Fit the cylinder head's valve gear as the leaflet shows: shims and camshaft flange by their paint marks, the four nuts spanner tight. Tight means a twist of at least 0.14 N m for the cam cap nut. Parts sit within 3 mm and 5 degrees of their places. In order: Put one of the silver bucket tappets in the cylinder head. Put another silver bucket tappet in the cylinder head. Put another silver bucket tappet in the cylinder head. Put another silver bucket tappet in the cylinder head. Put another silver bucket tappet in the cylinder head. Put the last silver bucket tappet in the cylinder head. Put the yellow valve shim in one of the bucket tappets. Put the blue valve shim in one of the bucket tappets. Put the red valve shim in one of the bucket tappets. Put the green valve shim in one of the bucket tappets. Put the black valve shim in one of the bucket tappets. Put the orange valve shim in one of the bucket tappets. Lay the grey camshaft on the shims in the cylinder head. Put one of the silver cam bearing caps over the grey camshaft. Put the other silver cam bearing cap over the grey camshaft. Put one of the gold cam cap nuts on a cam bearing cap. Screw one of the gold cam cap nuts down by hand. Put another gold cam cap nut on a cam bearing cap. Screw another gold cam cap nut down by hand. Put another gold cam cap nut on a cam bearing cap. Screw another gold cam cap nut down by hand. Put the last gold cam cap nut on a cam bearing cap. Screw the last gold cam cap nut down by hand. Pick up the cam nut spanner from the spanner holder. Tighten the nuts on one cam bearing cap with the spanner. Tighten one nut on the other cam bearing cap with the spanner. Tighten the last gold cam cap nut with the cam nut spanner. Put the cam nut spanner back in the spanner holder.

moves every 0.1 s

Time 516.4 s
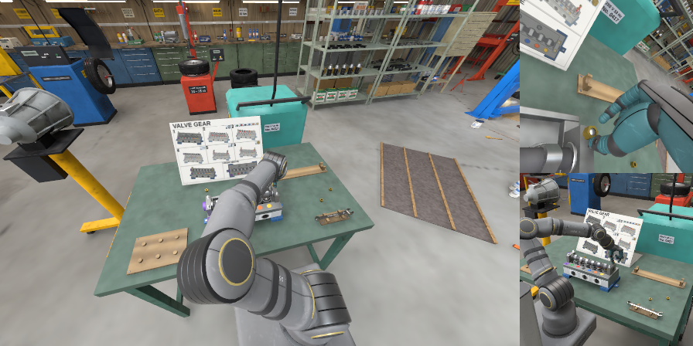C544 R515630370501600500535500594012t508521605i513554605m506536562e485568271

R480500488
R493500481t507506499e496504478
R508500479t503503499e501499481
R520500488t500501500e506494494
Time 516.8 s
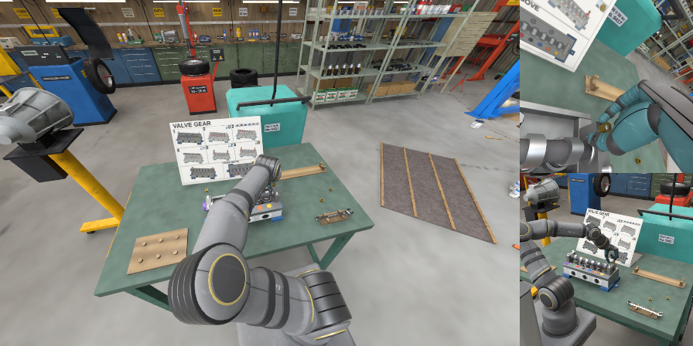C544 R511630366500600500535500594008t513525604i513554605m506536562e483570266

R525500500t499499500e509490508
R521500512i499493499e508492519
R509500521i500494499e504497524
R492500521i500498500
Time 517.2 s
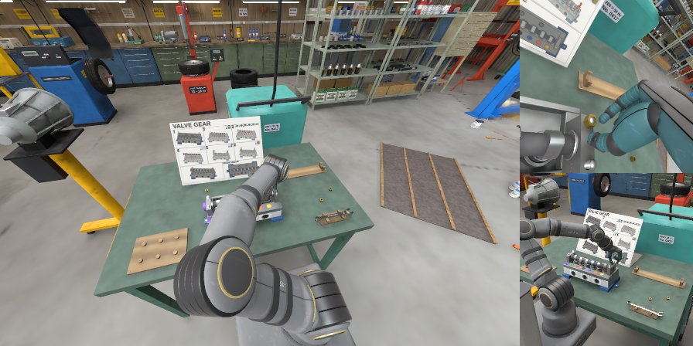C544 R517630367500600500535500594008t513524604i513554605m506536562e485567269

R482500514
R478499500i500501500
R481500488t505505500
R493500481t506507500
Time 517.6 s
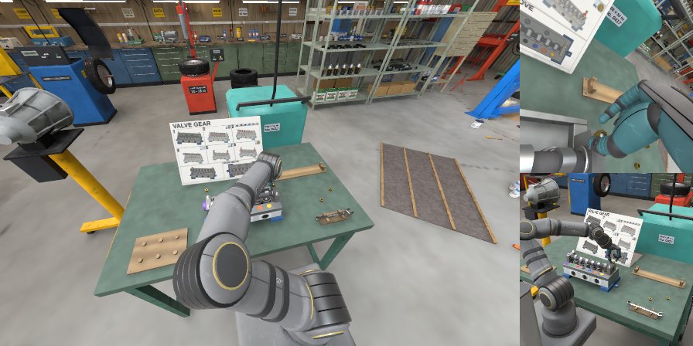C544 R512630369500600500535500594010t511522605i513554605m506536562e483569269

R508500479t502503500
R520500488
R525500500t499499500
R521501512i499494499
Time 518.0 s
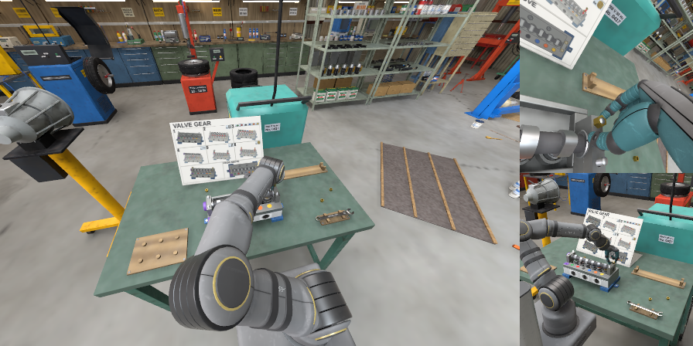C544 R515630364500600500535499594010t513525605i513558606m506536562e485568265

R508500521i499494499
R492500522i500498500
R482500514e491509508
R479499500e489511493
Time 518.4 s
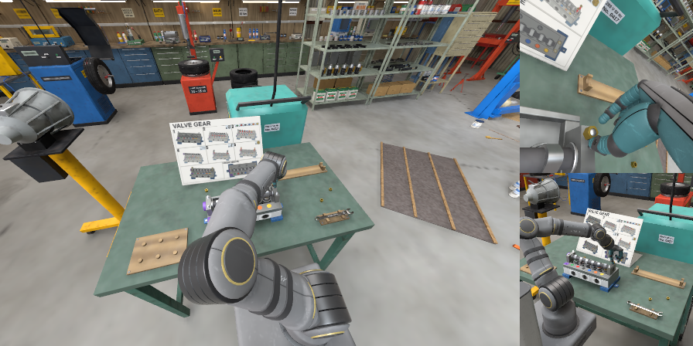C544 R515630370500600500535500594012t508520605i513554605m506536562e485567271

R481500488t505505499e490510481
R493500481t507507499e496504477
R508500479t503503500e502498480
R519500488t500501500e508492493
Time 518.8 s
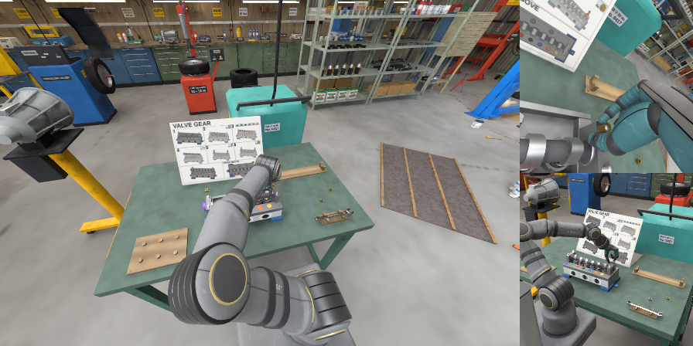C544 R512630365500600501535499594008t514525604i513555606m506536562e484569266

R525500500t499499500e510489507
R521500511e508491518
R509500521i500494498e504496524
R493500521i500499499e497503518
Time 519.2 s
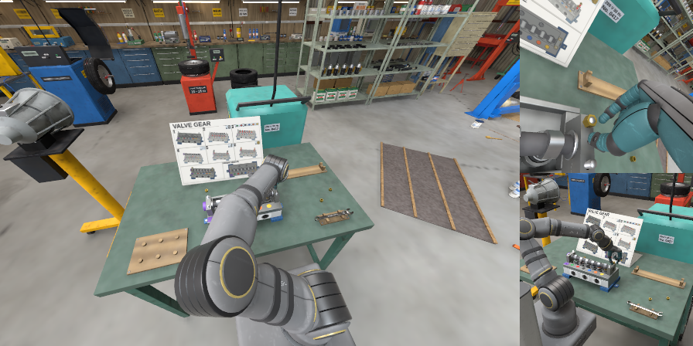C544 R517630367500600500535500594008t513524604i513554605m506536562e486567269

R481500514e492509508
R478499500i500501501
R480500488t505505500
R493500481t506507499
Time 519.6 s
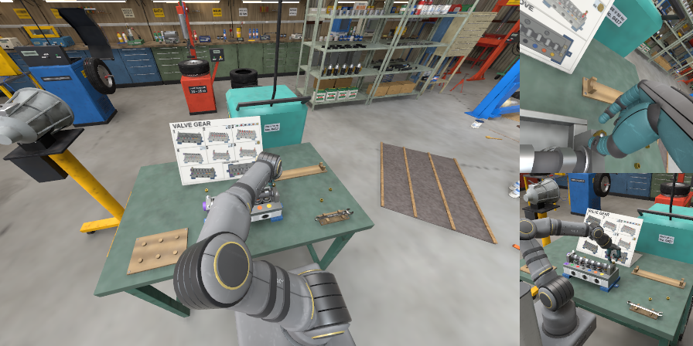C544 R512630369500600500535500594010t511522605i513554606m506536562e484569269

R509500479t502503500
R520500488
R525500500t499499500
R521501512
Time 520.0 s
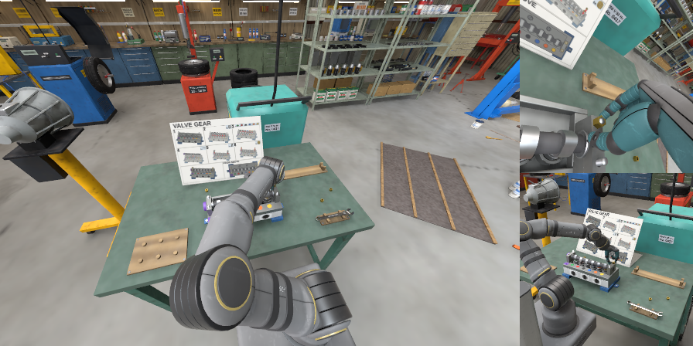C544 R514630364500600501535499594010t513525604i514560607m506536562e486567265

R508500521i499494498
R493500521i500498499
R482500514
R479499500i500501500
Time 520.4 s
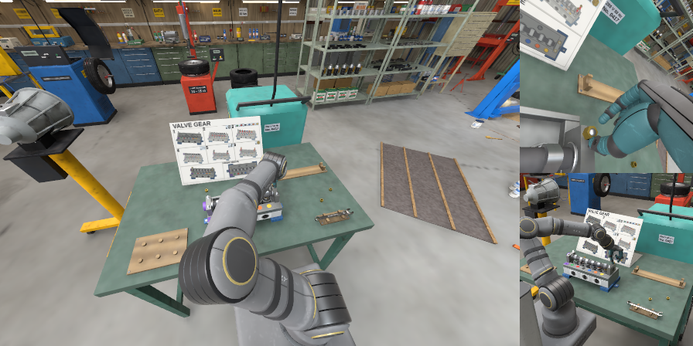C544 R515630369500600500535500594012t508520605i513553605m506536562e486567271

R481500488t505505500e490510482
R493500481t507507500
R508500479t503503500
R519500488t500501500
